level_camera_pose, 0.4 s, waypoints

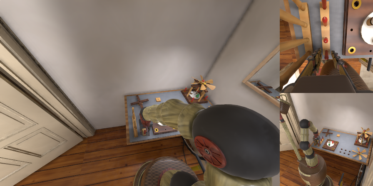R 42 764 299, 0 100 1, 99 0 15, 37. Base. Camera 825, 0 72 69, 100 0 0
R510691325500600501599500515037 B500500500

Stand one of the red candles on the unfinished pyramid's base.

R510691325500600501599500515000
